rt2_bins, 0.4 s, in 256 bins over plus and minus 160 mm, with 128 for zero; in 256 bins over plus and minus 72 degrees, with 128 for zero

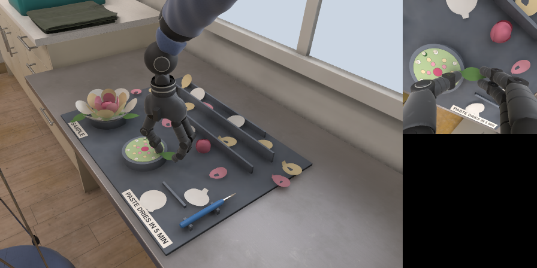R 422 -468 61, 0 -4 -100, 16 -99 4, 36, tips 0 -29 176, 15 30 177, -15 28 178. Base. Camera -132 -900 634, 69 41 -60, 53 -85 3

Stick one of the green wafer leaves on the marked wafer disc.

0 128 128 126 128 128 128 199 128 128 128 128 128 128 128 128 128 128 128 128
